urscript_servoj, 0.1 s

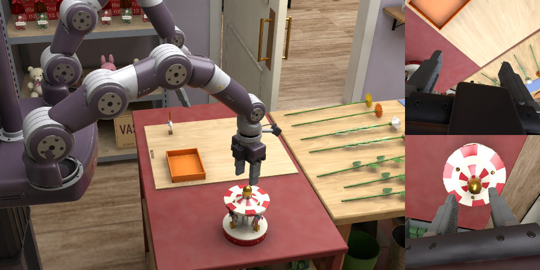R joints -13 60 3 70 0 47 166, 568 -71 215, 1 0 -100, 46 -89 0, 50. L joints 13 26 6 119 1 10 119, 469 281 304, 32 7 -95, 68 68 28, 94. Torso joints 935. Base. Camera 253 -1186 1093, 14 83 -54, 99 -16 1
servoj([-0.2269, 1.0531, 0.0457, 1.2174, 0.0021, 0.8158, 2.8926]) # right
rq_move(119) # right
servoj([0.2240, 0.4500, 0.1128, 2.0761, 0.0203, 0.1692, 2.0835]) # left
rq_move(0) # left
set_torso([0.935])
set_base([0.000, 0.000, 0.0000])

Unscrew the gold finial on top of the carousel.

servoj([-0.2251, 1.0646, 0.0457, 1.2084, 0.0019, 0.8141, 2.8996]) # right
set_base([0.000, 0.000, 0.0001])
